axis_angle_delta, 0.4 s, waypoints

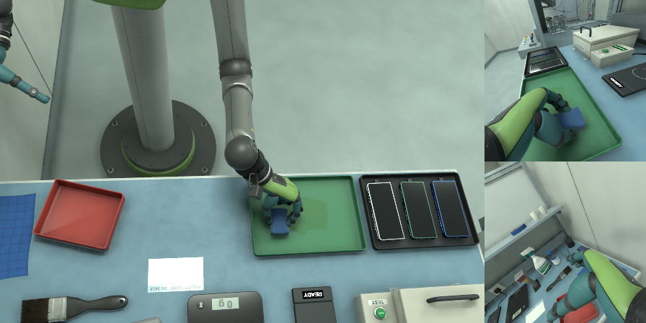R 532 -89 1164, 54 71 -45, 77 -63 -7, 96, tips 15 -12 123, 21 106 124, 4 106 125, -13 107 122, -28 104 102. L 568 458 878, 46 9 -89, 18 -98 0, 29, tips 15 -23 124, 24 -67 125, 7 -68 126, -10 -41 65, -22 -39 58. Camera 908 292 1878, -44 5 -90, -9 99 10

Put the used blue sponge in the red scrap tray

right position: 0.0 0.0 0.0
left position: 0.2 -2.1 5.2; rotation: -0.04 0.01 -1.00 3.1; gripper: 1.4; thumb: 0.0 -0.5 0.0; index: 0.0 0.2 0.0; middle: 0.0 0.2 -0.1; ring: 0.0 0.0 0.0; little: 0.0 0.0 -0.1
